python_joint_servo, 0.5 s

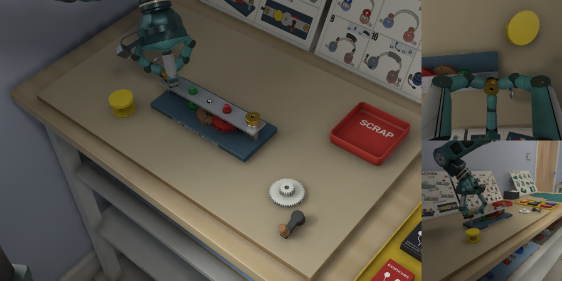R joints 16 43 28 -24 -104 -36, 491 -166 74, 0 -1 -100, 93 37 0, 23, tips 0 -21 135, 17 10 135, -16 10 135. Torso joints 813. Base. Camera -441 -454 894, 67 16 -72, 13 -99 -9
arm.servo_j([0.281, 0.751, 0.495, -0.424, -1.808, -0.635])
arm.gripper.move(0.023)
arm.move_thumb(0.000, -0.021, 0.135)
arm.move_index(0.017, 0.010, 0.135)
arm.move_middle(-0.016, 0.010, 0.135)
torso.move(0.813)
base.move(0.000, 0.000, 0.000)

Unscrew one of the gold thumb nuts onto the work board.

arm.servo_j([0.221, 0.461, 1.043, -0.700, -1.570, -1.463])
arm.gripper.move(0.007)
arm.move_thumb(0.000, -0.013, 0.131)
arm.move_index(0.007, 0.004, 0.129)
arm.move_middle(-0.007, 0.004, 0.129)
